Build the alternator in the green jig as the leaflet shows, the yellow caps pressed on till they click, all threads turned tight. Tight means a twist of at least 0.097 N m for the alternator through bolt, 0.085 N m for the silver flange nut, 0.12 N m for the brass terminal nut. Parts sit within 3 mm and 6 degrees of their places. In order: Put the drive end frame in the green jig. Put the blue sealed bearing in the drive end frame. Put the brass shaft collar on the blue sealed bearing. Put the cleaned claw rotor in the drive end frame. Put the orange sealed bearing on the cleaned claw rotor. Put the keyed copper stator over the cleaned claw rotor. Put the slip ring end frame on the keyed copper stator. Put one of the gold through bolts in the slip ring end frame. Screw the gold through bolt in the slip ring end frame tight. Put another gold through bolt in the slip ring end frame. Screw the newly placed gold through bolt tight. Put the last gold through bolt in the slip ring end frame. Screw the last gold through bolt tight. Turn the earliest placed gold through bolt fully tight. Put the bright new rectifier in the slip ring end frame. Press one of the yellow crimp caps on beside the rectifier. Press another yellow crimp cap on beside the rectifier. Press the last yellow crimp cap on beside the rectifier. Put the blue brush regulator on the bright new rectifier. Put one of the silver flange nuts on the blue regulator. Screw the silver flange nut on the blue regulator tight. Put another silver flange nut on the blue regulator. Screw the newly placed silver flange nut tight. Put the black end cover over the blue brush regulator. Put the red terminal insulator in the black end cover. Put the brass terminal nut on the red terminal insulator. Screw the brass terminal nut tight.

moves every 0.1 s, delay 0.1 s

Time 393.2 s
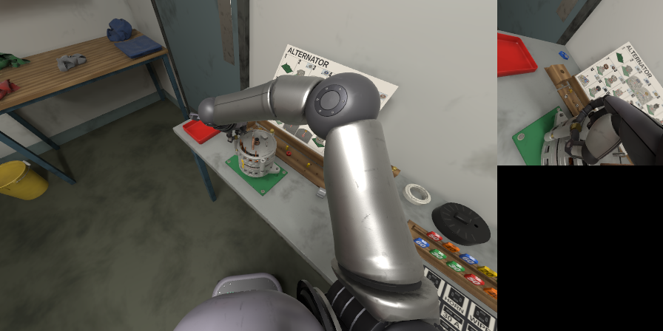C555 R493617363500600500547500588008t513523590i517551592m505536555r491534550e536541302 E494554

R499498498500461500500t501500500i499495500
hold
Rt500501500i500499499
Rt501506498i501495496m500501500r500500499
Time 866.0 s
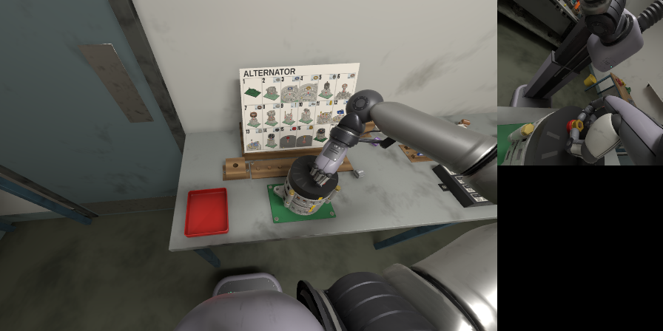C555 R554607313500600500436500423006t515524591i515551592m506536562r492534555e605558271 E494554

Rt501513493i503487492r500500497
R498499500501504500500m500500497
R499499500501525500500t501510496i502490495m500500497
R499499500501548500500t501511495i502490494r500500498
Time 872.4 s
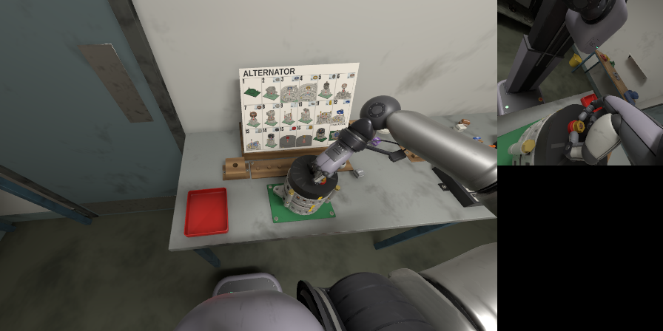C555 R554607313501600500419501442012t513520591i514554592m506537555r492534549e608562264 E494554

Rt501505500
Rt500501499i500497498
Rt500508496i501492495m500500499r500500499
Rt501514493i503487491m500500497r500500497
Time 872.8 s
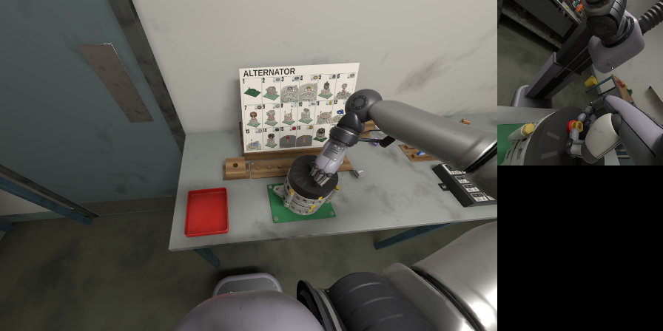C555 R553607313500600500436500423007t514524591i515550592m506536562r492534555e604556271 E494554

R499499500500513500500t501515492i503485490
R499499500500536500500t501514493i503486491m500500497
R499499500500559500500t501509496i502490495m500500497r500500498
R500499500500572500500t501507497i501491496r500500498
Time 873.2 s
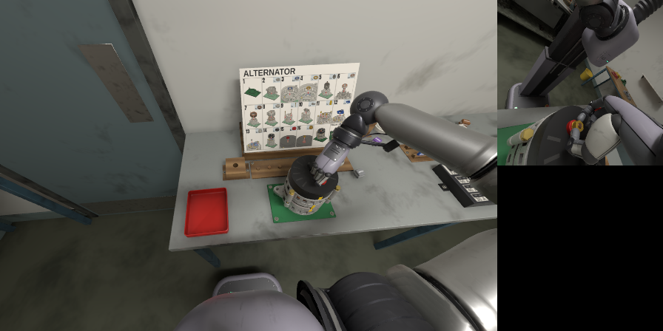C555 R554607313501600500422501437006t514525590i516550592m506537559r492534552e606557269 E494554

R500500500500576501500t501508496i501491495m500500497r500500498
R499500500501578501500t502509496i502489494r500500498e510578449
R499500501501553501500t501505498i501494497m500500499r500500499
R499500500500507501500t500499500i500499500m500500501r500500501
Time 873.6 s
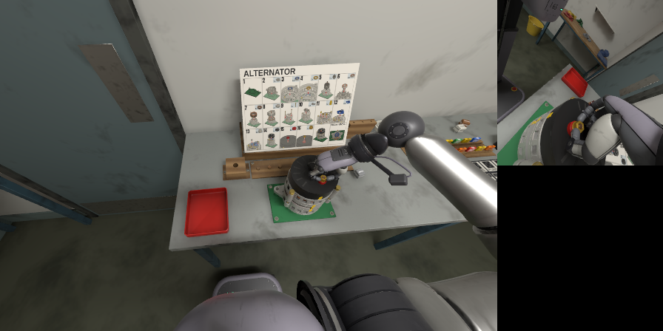C555 R554607314501600500401501515006t513525590i515550592m506537556r492534550e612578253 E494554

R499500500499462500500t500498500i500501500m500500502
R499500500499434499500t500497500i500503500
R499499501500425500500t500496500i500504499
R499499500500423500500
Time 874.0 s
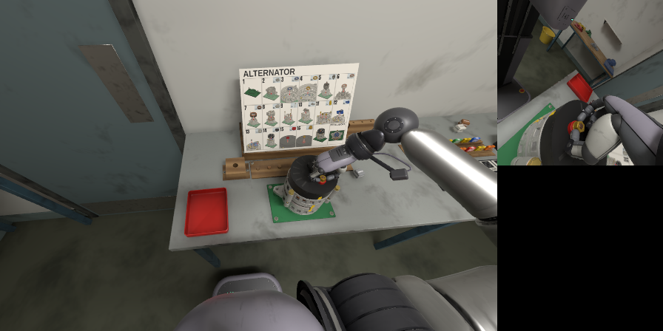C555 R554608313501600500402501481009t513523590i515552593m506537557r492534551e612573255 E494554

R497498500500435501500t501505500i500499499m500500505r500500505
R497499500499458501500t501505500i499499500
R498499500499480501500
Rt500500499i500499499
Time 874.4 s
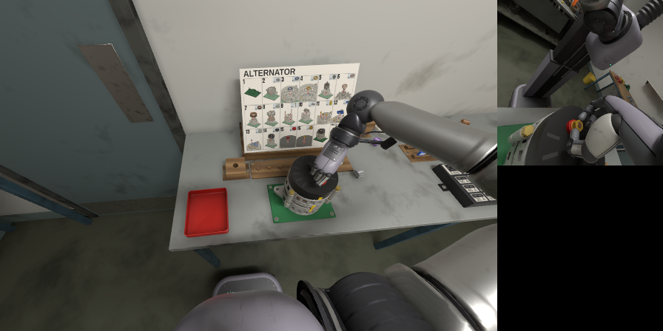C555 R554607313500600500434500425008t514524591i515553592m506536562r492534555e604555270 E494554

Rt500505497i501494497m500500499r500500499
Rt501510495i502489494m500500497r500500497
R498499499
Rt501509497i501492497m500500497
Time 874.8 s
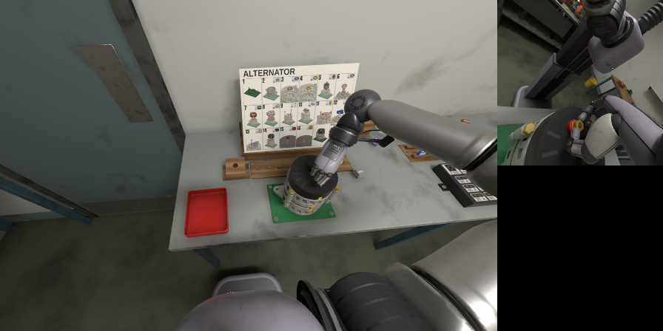C555 R554608313500600499437500423006t514525590i515551590m506536560r492534554e603554271 E494554

R498499499501513500500t501506498i501494498m500500497r500500498
R499499499501536500500t501507497i501493497r500500498
R499500500501559500500t501509496i502492496m500500497r500500498
R500500499500572500500t501507497i501495497r499500498
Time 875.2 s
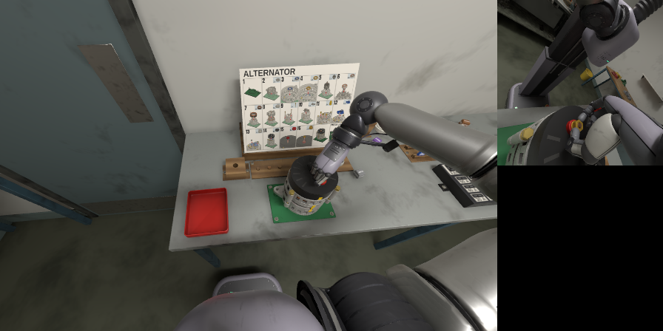C555 R554607313501600500422501437006t514525590i515550591m506537557r492534551e605556269 E494554

R499500500500576501500i501494497m500500497r499500498e521578447
R499500500500578501500t502509496i501492496r500500498
R499499500500553501500t501505498i501496498m500500499r500500499
R499499499500507500500t499500500i501500500m500500501r501500501
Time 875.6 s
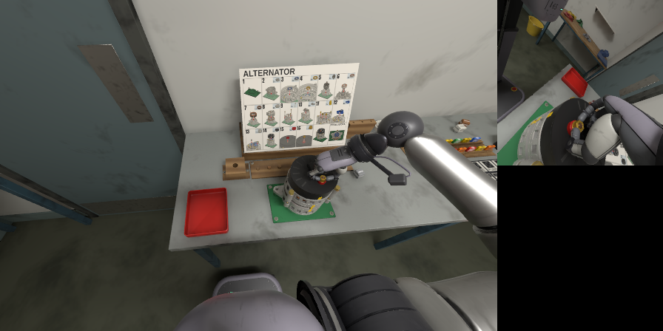C555 R553607314501600500401501515006t514526590i515551591m506537554r491534549e612577253 E494554

R499499499500462500500t500498500i500501500m500500502
R499500500500435499500t500497500i500503500
R499500501500425500500t500497500e483430551
R498499501499423500500
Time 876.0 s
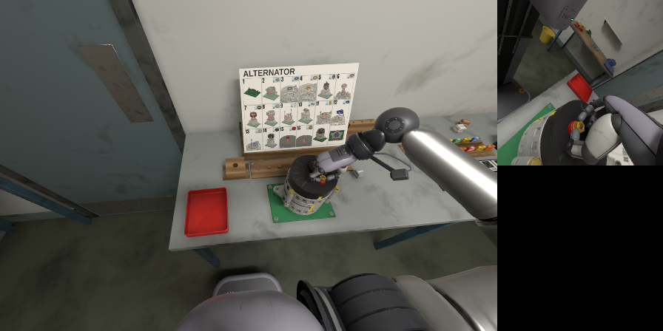C555 R554608313501600500402501481009t514523590i515553591m506537556r492534550e612574255 E494554

R497499500499435501500t501505501i500496501m499500507r499500505
R497498500499458501500t501505501
R498499499500480501500t501504500
R499499499t500499499i499499499
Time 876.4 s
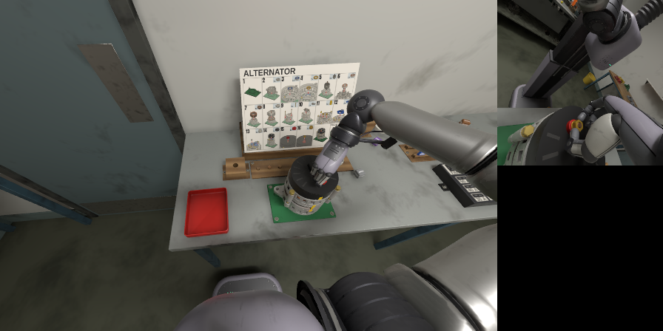C555 R554607313501600500434500425006t514525591i515551592m505536562r491534554e605556270 E494554

Rt500505496i501494496m500500499r500500499
Rt501512494i502488493m500500497r500500498
R499499500500500500500i502489494
Rt500508496i501492496m500500497r500500498
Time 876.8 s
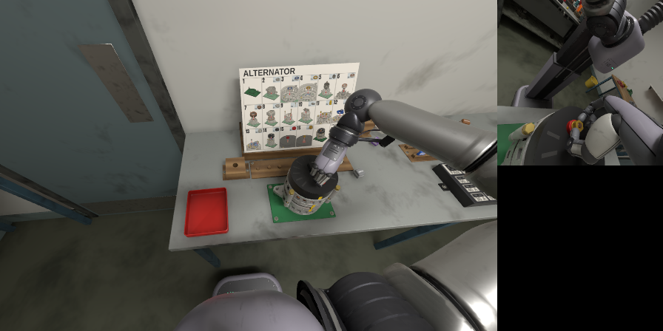C555 R553607313500600500437500423006t515525590i515550591m505536561r491534554e603556271 E494554

R499499500500513500500m500500497r500500498
R499500500500536500500t501509496r500500498
R499499500501559500500i502491495m500500497r500500498
R500499500501572500500r500500498
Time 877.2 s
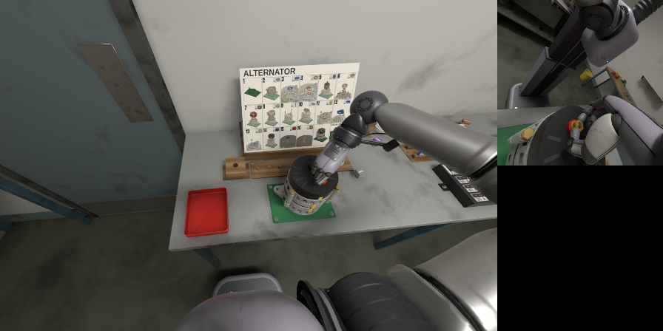C555 R554607313501600500422500437006t514525590i515550591m505536557r491534552e605557269 E494554

R500500500500577501500t501510495i502490494m500500497r500500498
R499500500500578501500t501512494i502488493r500501498e510577450
R499499500500553501500t501506498i501494497m500500499r500500499
R499499499500506501500t501500500i501500500m500500501r500500501
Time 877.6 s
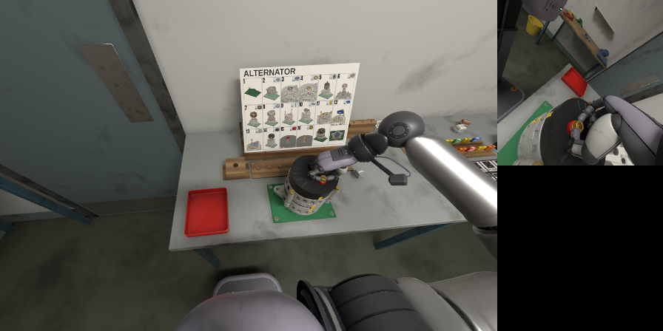C555 R554608314501600500401501515005t514526590i515551591m505536554r491535549e612578253 E494554

R499499499500462500500t500498500i500501500m500500502
R499500499500434499500t500497500i500503500
R499499500500425500500t500496500i500503500e483429551
R498499501499423500500i500503500
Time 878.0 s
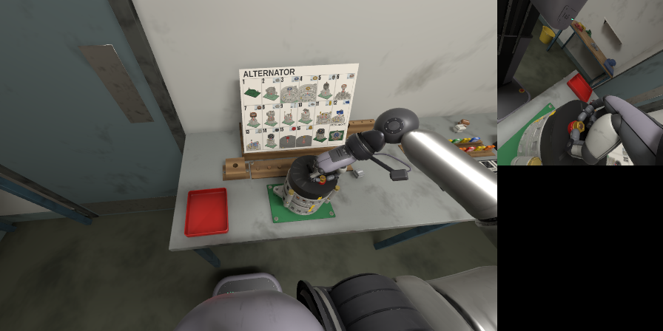C555 R554608313501600500402501481009t514523590i515553592m505536556r491534550e612574255 E494554

R497499500499435501500t500499500i499503500m500500502r500500502
R497499500499458501500t500501500m500500504r500499503
R498499500500480501500m500500505r500499504
Rt501501500
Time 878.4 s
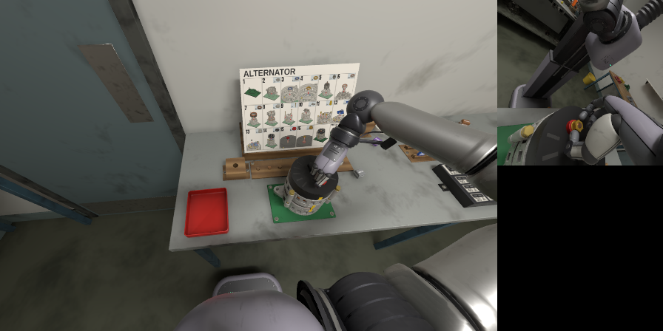C555 R554608313501600500434500425012t514522590i514556592m505536559r491534552e605556270 E494554

Rr500500502
Rm500500501
R498500499500499500500m500500501
R498500499500494500500
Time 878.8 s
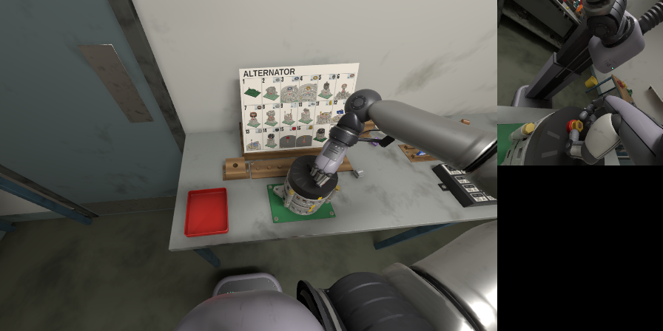C555 R554607313500600500437500423011t514522590i514556592m505536561r491534555e603555271 E494554

R498500499500490500500t500504500i500496500
R499499499500490500500t500505500i501495500
Rt500503500i501495500
Rt500499500i501495500
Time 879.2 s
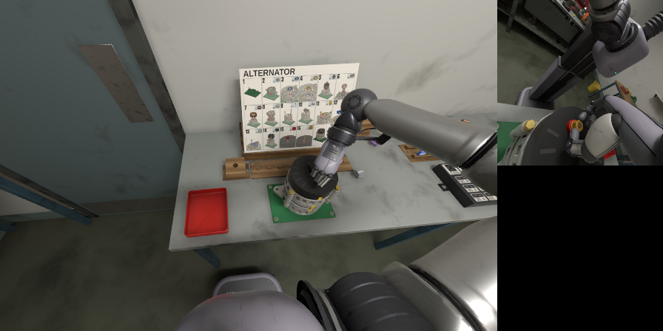C555 R553608313500600500444500417008t515524591i515553592m505536562r491534555e602554273 E494554

Ri501495500
Rt500505497i501494497
Rt502521489i503483488m500500498r500500498
R499500500t504531478i506476476m500500497
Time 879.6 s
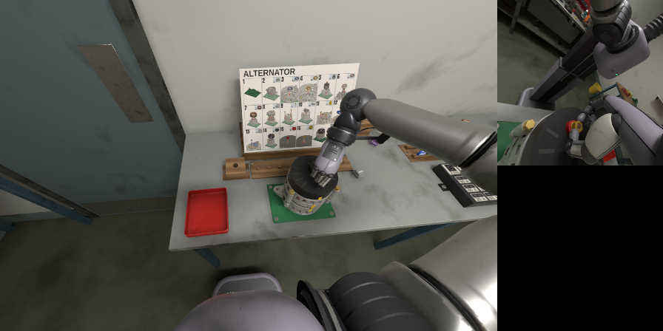C555 R553607313500600500445500416006t515524590i516549592m505536562r491534555e602554273 E494554

R499500500500501500500t505533474i507473472r500500497
R498500500500507500500t505532477i507473475m500500497
R498500499500514500500t505528481i506475479m500500497r500500498
R497500499500520500500t504525483i505476481r500500498
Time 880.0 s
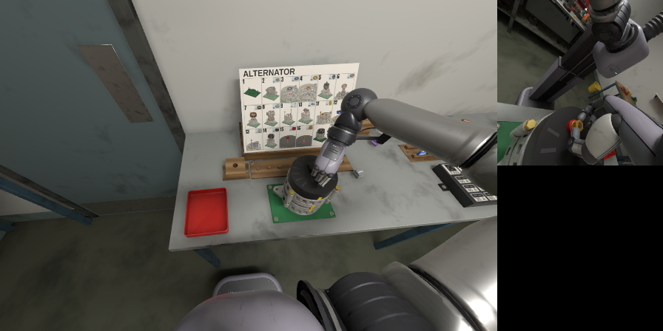C555 R554607313500600500442500418005t514526591i515551592m505536558r491534552e602554273 E494554

R497500499500522500500t505528479i507474477m500500497r500500498
R498500499500523500500t505530475i507472473r500500498
R498500499500523500500t506532472i508471470m500500498r500501498
R498500499500523500500m500501498r500501498
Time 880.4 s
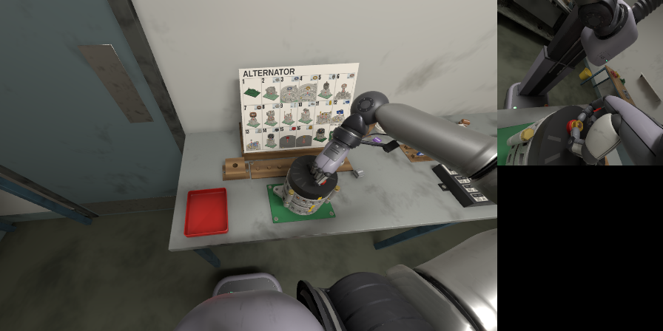C555 R553607313500600500424500434005t514526591i515551592m505536555r491534550e605557269 E494554

R497500499500523500500
R497500499500524500500i508470469r500501499
R497500499500524500500
R497500499500524500500
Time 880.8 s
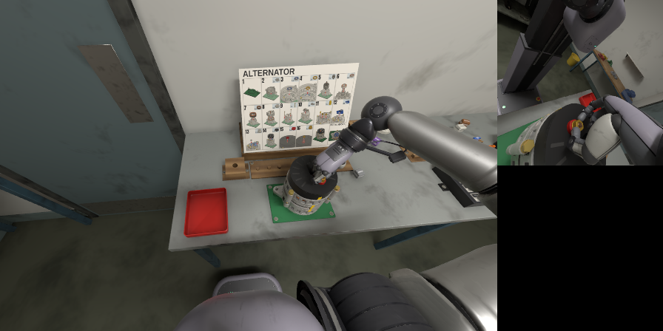C555 R553607314500600500410500456005t514527591i515552592m505537553r491535548e608562263 E494554

R497500499500523500500
R497500499500523500500
R497500499500523500500
R497500499500523500500
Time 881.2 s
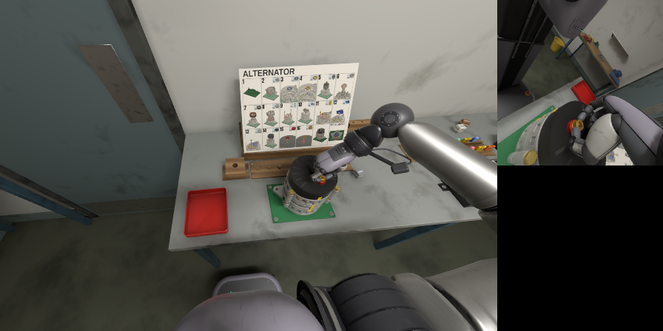C555 R554607314500600500402500480005t514527591i515552592m505537553r491535548e611569258 E494554

R497500499500523500500
R497500499500523500500
R497500499500523500500
R497500499500524500500
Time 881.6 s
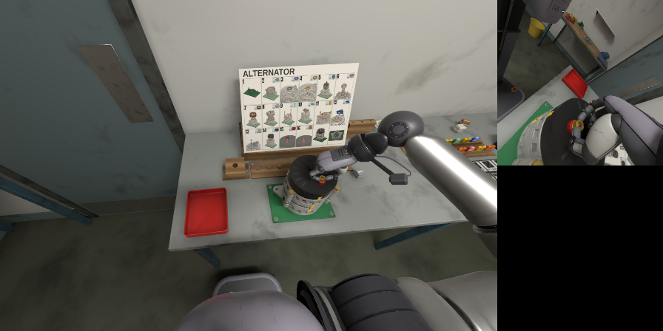C555 R554607314500600500400500505004t513528591i515552592m505537553r491535548e612577253 E494554

R497500499500524500500
R497500499500524500500
R497500499500522500500
R497499499500516500500
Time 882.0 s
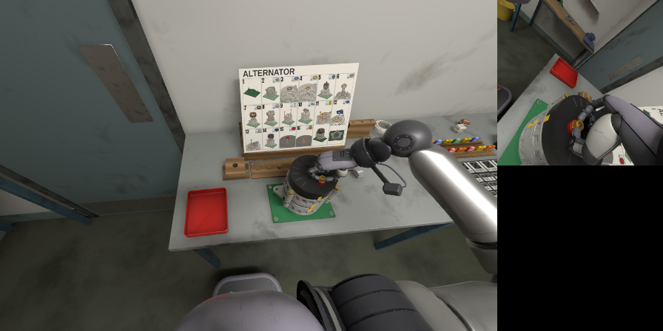C555 R554607314500600500405500531004t513528590i515552592m505537553r491535548e612585249 E494554

hold
hold
hold
hold
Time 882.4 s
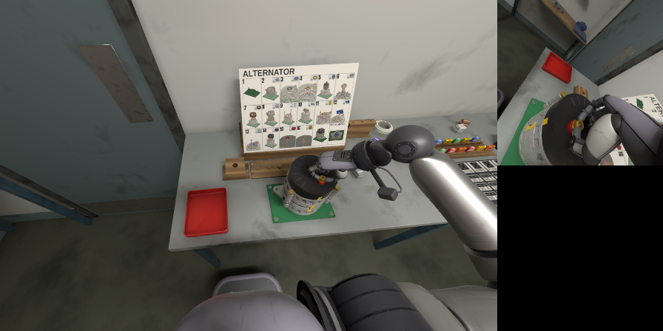C555 R554607313500600500409499541004t513528591i515552592m505537553r491535548e612588247 E494554

R498499500
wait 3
Rt507528478i507471475r500501499
Rt503514493i503485492
R497500499t500499500i500501500r500499500
Rt499498500i500502500r500499501
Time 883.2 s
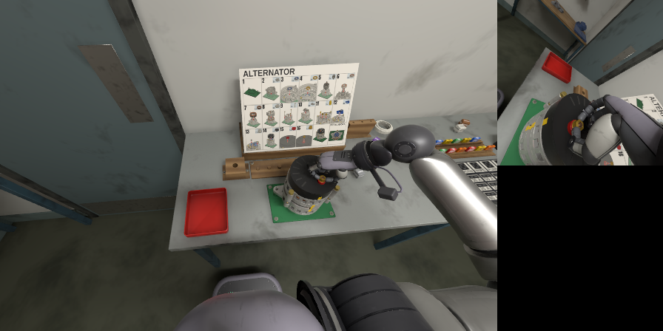C555 R554607314500600500409499541005t514527591i515552592m505537553r491536547e612588247 E494554

Rt499497500i500504500
Rt500497499i500505500
Rt501495499m500499503r500499503
Rt501497500i500501500m500499506r500499505
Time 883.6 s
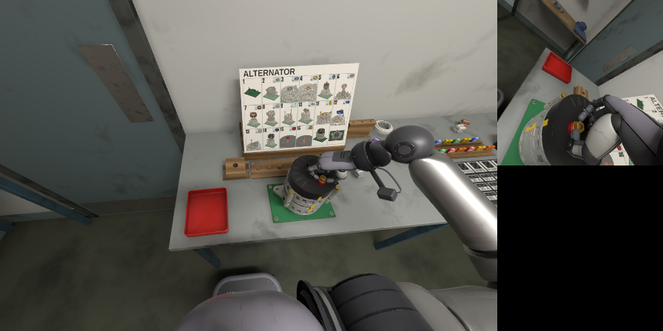C555 R554608313500600500409500541010t513524591i515555592m505537553r491535548e612588247 E494554

R499499500t501499500m500499506
Rm500500505r500500504
R499499500500499500500i500500499m500500504r500500503
R499500500500485500500t500501500
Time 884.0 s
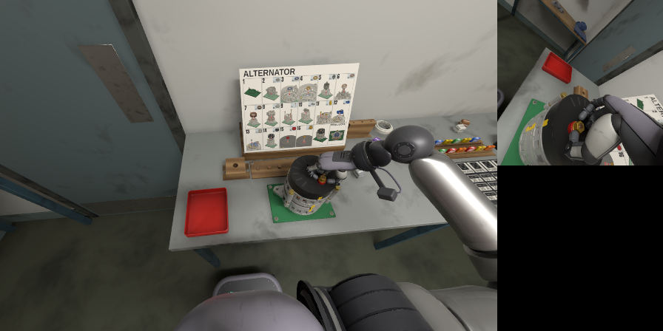C555 R554607313500600500409500541012t514521590i515556592m505536560r491534553e612588247 E494554

R499500500500468500500
R498500500500452499500r500500501
R498499500500445500500
R498499500500442500500e491440539
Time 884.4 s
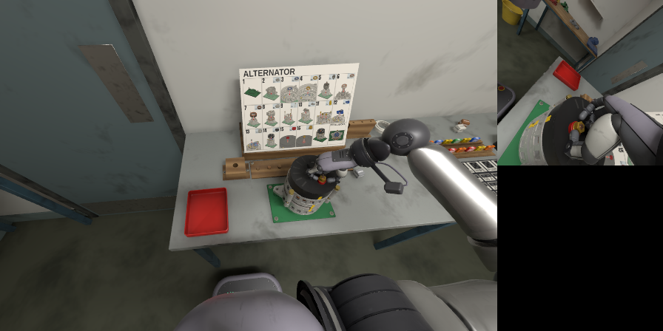C555 R554608313500600500401500515011t514522590i515556591m505536562r491534555e612582251 E494554

R498499500500442500500
R498499500500441500500
R498499500500442500500
R498499500500456500500
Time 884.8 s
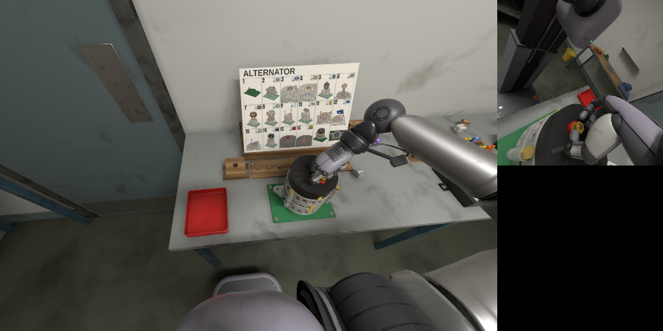C555 R553607313500600500412500453011t514522590i515556591m505536562r491534555e609562263 E494554

R498499500500474501500
hold
R500499499500497500500
hold
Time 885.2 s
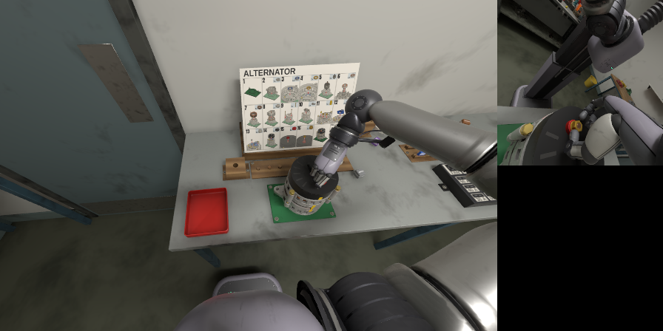C555 R553607313500600500436500423011t514522590i515556591m505536562r491534555e604555271 E494554

hold
R499500500500510500500t501501500
R499500500500518500500t501504500i500496500
R500500500500518500500t500505500
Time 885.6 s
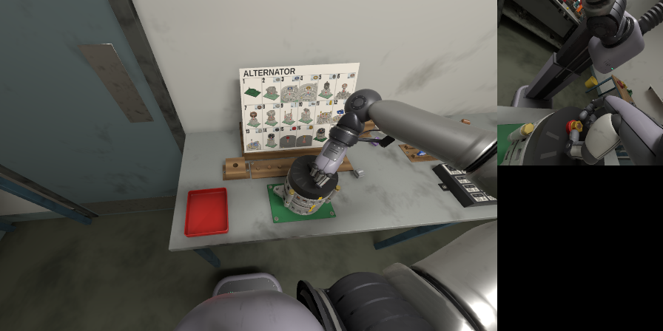C555 R553607313500600500436500423011t514522590i515556591m505536562r491534555e604555271 E494554

Rt500499500i500496500
Rt500498500i501495500
Rt500498500
Ri500495500
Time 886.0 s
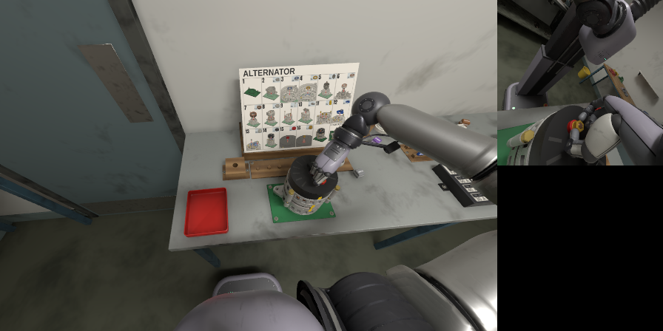C555 R554607313500600500425500434008t514523591i515552591m505536562r491534555e605558268 E494554

Rt501506497i501495497
Rt502518491i503485490m500500498r500500498
R499499500500501500500t502520490i504484488m500500497
R499499500500507500500t501516493i503485490r500500497
R499499500500514500500t502517492i504483489m500500497
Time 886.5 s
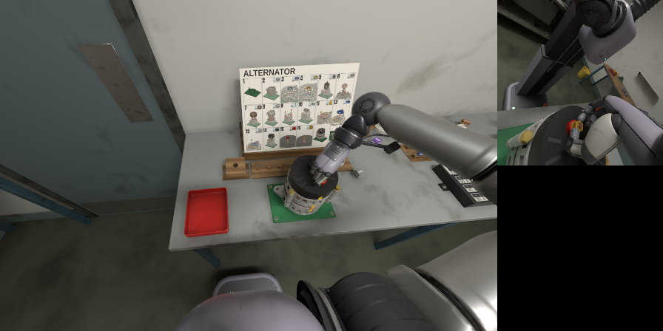C555 R554607313500600500424500435006t515525590i515550592m505536561r491534554e606558268 E494554

R499500500500519500500m500500497r500500498
R499500500500522500500r500500498
R499500500500522500500m500500497r500500498
R499500500500523500500
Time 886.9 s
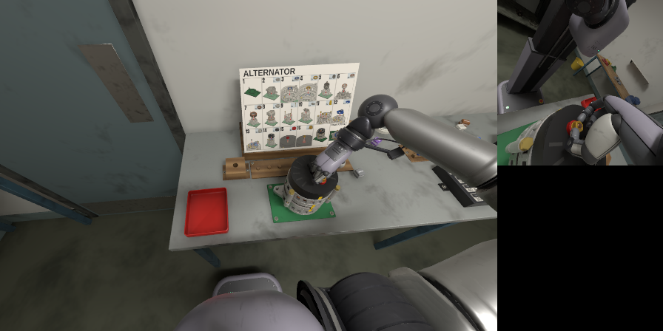C555 R554607314500600500414500449006t515525590i515550592m505536557r491534552e608561264 E494554

R499500500500523500500t503520488i505480485m500500497r500501498
R499500500500523500500r500501498
R499500499500522500500t502517491i504483488m500501498
R499500499500522500500t502519490i504481487r500501498
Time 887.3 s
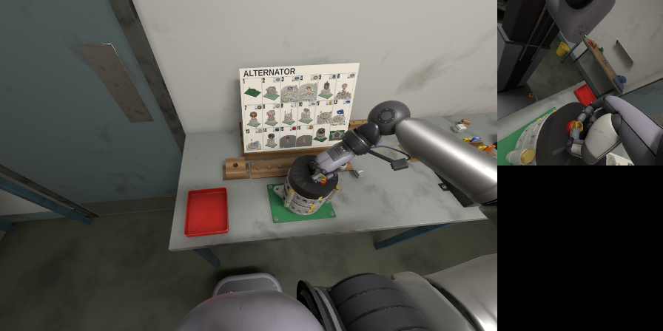C555 R554607314500600500404500472005t515525590i515550592m505536554r491535549e611567259 E494554

R499500499500522500500t502522487i505478483
R499500499500522500500t503525484i506476480m500501499
R499500499500523500500t505528480i507474476
R499500500500523500500t506530477i507472473e502521484
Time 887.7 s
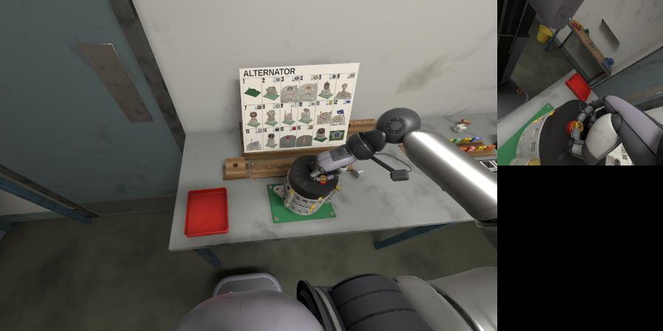C555 R554607313500600500400500497006t513525591i515550592m505537553r491536547e612575254 E494554

R499500500500523500500t507532474i508471469
R499500500500522500500
R499500500500522500500
R498500500500521500500
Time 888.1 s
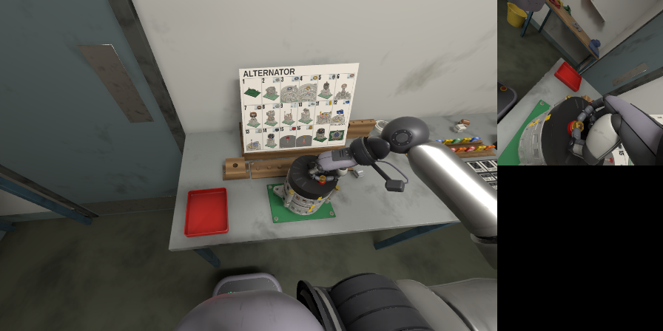C555 R554607314500600500403500522005t512527591i515551592m505538552r491536547e612582250 E494554

R498500500500515500500
hold
R498500500500503500500
hold
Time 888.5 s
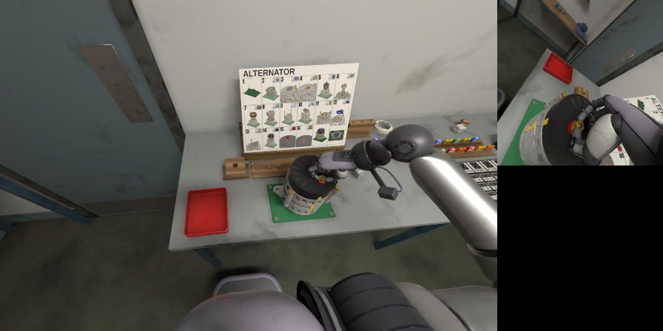C555 R554608314500600500408500540005t512528591i515552592m505538552r491536547e612586247 E494554

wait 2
Rt504518489i504480487
Rt500499500i500499500
Rt500499500i500502500
Rt500497500i500503500
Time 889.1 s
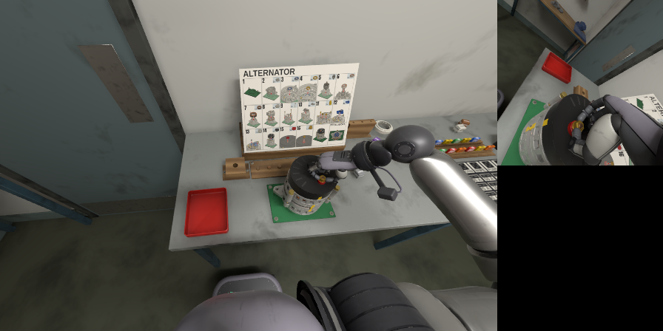C555 R554607313499600500409500541006t512527591i515552592m505538552r491536547e612586246 E494554

R499500500500500499500t500496500i499505500
Rt501495500i500505500m500499502r500499502
R499499500t502497500i500502500m500499505r500499504
Rt502499500m500500506r500498505
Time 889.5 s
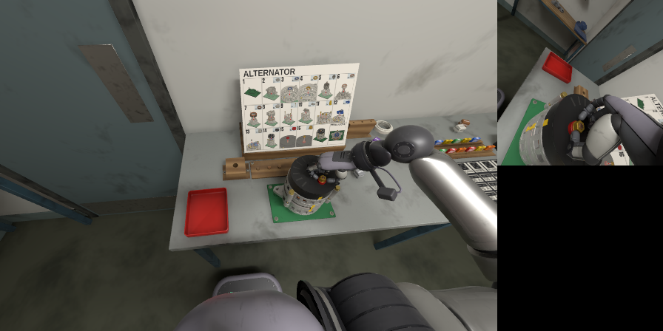C555 R554608313500600500409500541013t512522591i515557592m505537553r491535548e612586246 E494554

Rm500500505r500499505
Rt501501500m500500505r500499504
R498500501500488500500m500499504
R497500502500468499500r500500502
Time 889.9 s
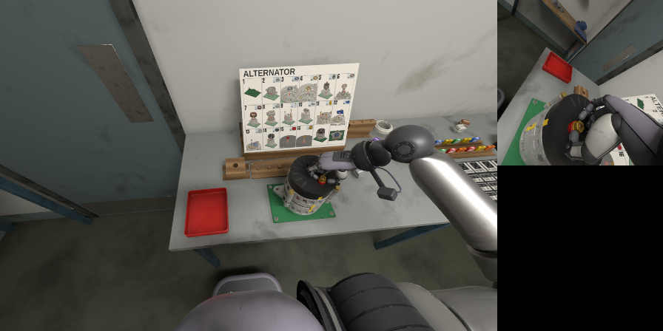C555 R554607313500600500409500541012t514522591i515556592m505537560r491534554e612586246 E494554

R497500503500449499500i499500500
R498499503500438499500m500500501
R498499501499434500500
R498499500499432500500
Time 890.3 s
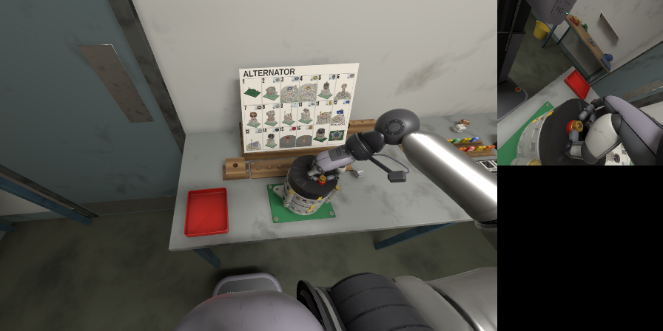C555 R553608314502600500401502489012t514522591i514556592m505536562r491534555e612575254 E494554

R498499500499443501500t500505500i501494500
R498499500500463501500
Ri501494499
Rt500498499i501494499
